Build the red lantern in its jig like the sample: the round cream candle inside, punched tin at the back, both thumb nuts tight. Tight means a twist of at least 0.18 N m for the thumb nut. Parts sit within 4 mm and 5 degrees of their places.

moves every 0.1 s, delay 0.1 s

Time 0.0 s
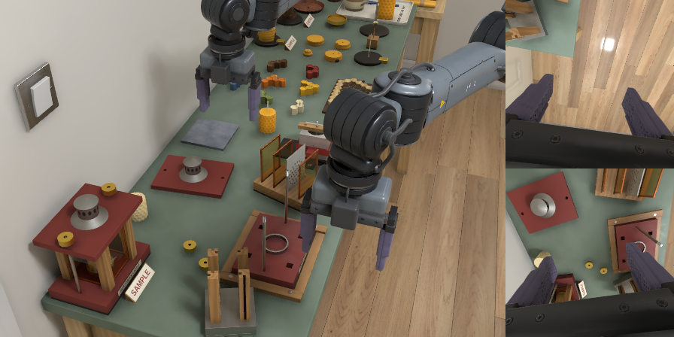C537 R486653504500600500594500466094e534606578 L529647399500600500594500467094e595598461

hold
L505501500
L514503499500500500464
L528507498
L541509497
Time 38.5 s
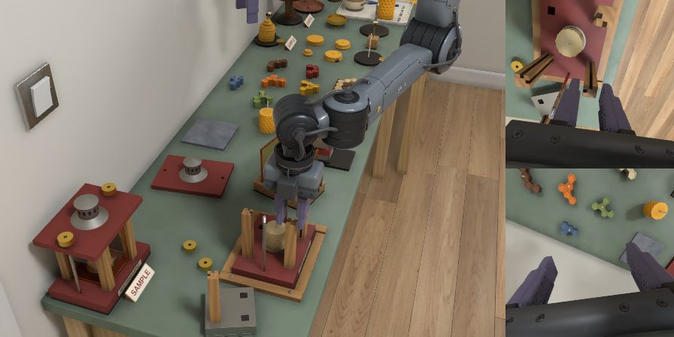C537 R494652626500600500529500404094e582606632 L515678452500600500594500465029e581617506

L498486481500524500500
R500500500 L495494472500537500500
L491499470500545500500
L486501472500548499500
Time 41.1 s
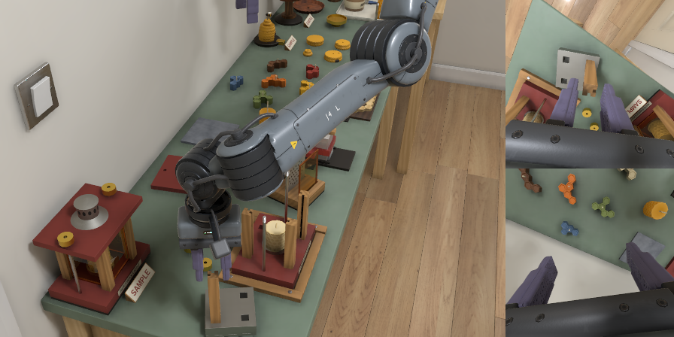C537 R494652626500600500529500404094e582606632 L481681419500600500400500494033e549596454

L500510500500499500478
L500507500
L500504500
hold
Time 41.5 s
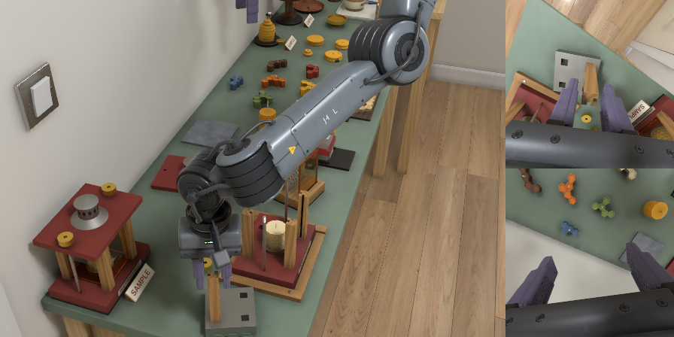C537 R494652626500600500529500404094e582606632 L481685419500600500400500493033e548596454

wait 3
L500500500500500500492
hold
hold
L500490500
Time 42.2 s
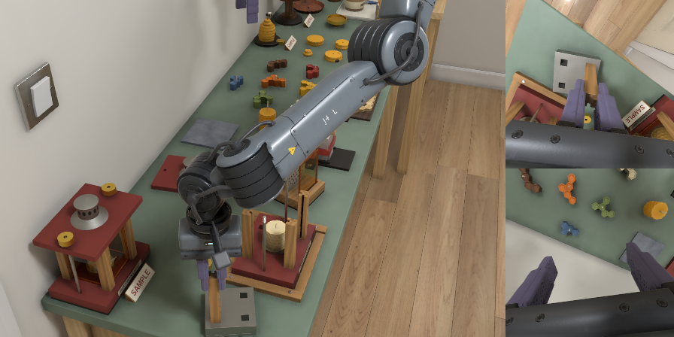C537 R494652626500600500529500404094e582606632 L481685419500600500400500493018e548596454

L500480501
L499474504500496500500
L499472509501490500500e499508511
L499478519501479500500e498514523
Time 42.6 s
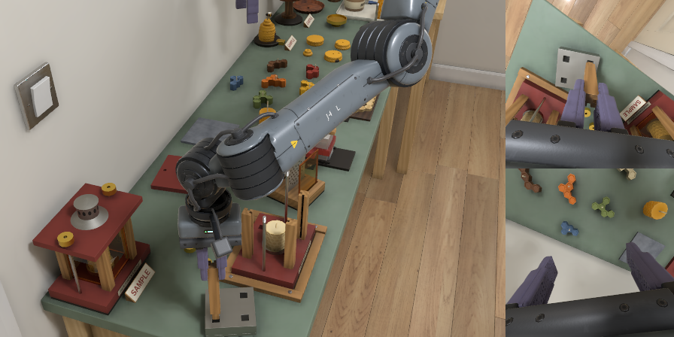C537 R494652626500600500529500404094e582606632 L480678420500600499400500491018e550597455

L499487528500469500500e497522539
L499495533500463499500e498524547
L500500534501462499500
L500501533500462500500
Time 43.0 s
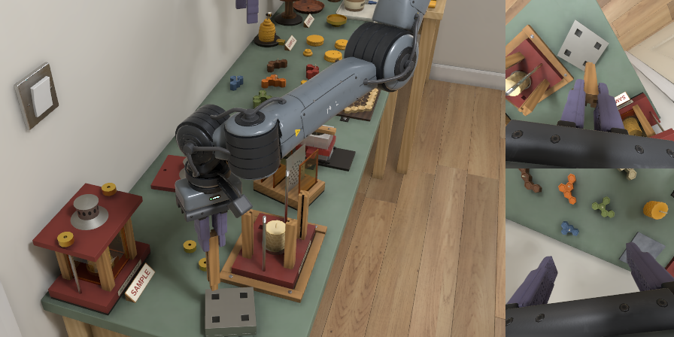C537 R494652626500600500529500404094e582606632 L480671432500600500417500444018e549607475

L501501532500462500500
L503501532500462500500
L503501532500462500500
L505501531500462500500
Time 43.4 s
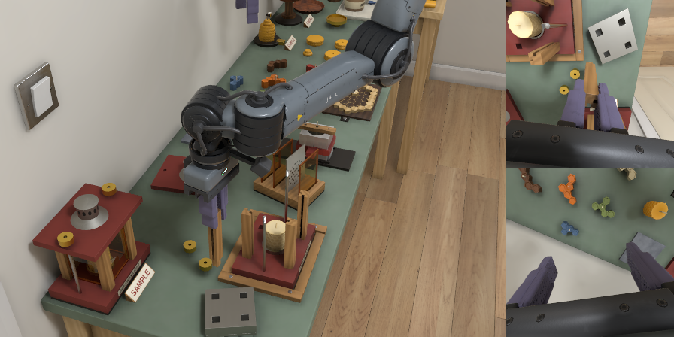C537 R494652626500600500529500404094e582606632 L481671447500600500462500408018e555613489

L507501530500462500500
L509501529500463500500
L511500528501463500500
L514500527501462500500
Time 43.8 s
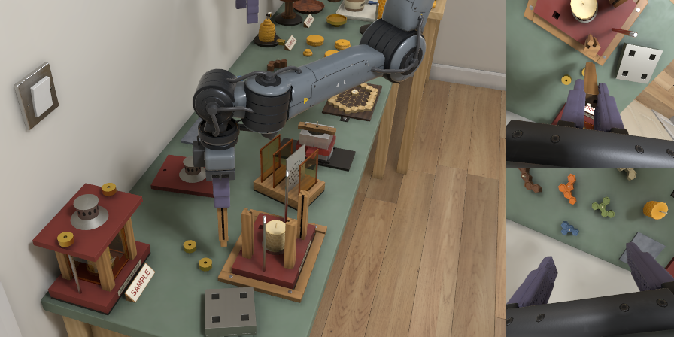C537 R494652626500600500529500404094e582606632 L484671458500600500512500401018e562616497

L516501527500462500500
L519501526500462499500
L522502524500462500500
L524506522500464500500
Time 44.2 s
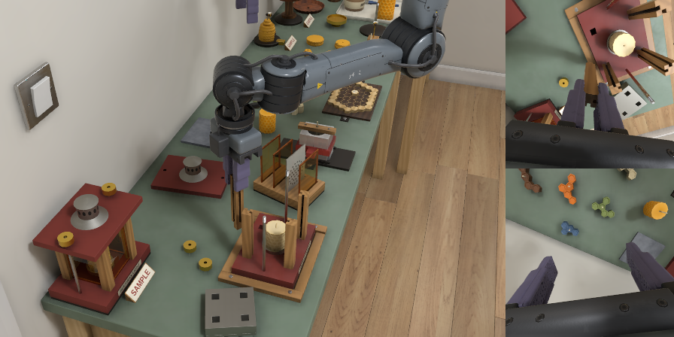C537 R494652626500600500529500404094e582606632 L492671472500600500571500429018e577617505

L525511520500467500500
L518515514500477500500
L510517507500488500500
L503510502500495500500
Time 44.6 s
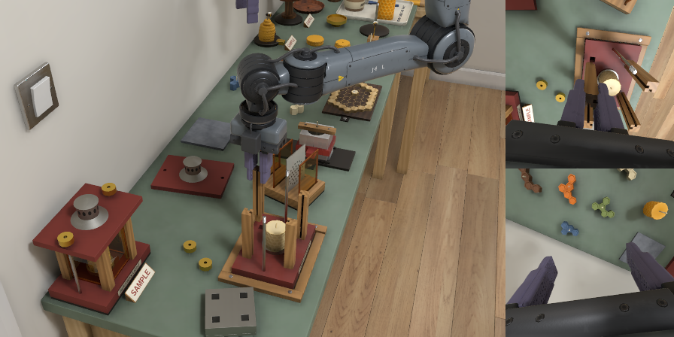C537 R494652626500600500529500404094e582606632 L501676479500600500593500462018e587617506

L501503500
hold
hold
L500500500
L500502499
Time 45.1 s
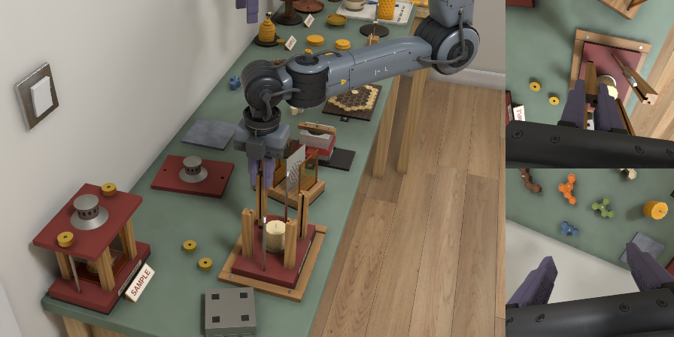C537 R494652626500600500529500404094e582606632 L502678479500600500594500467018e588617506

L501504499
L501505499
L500506500
L500506500
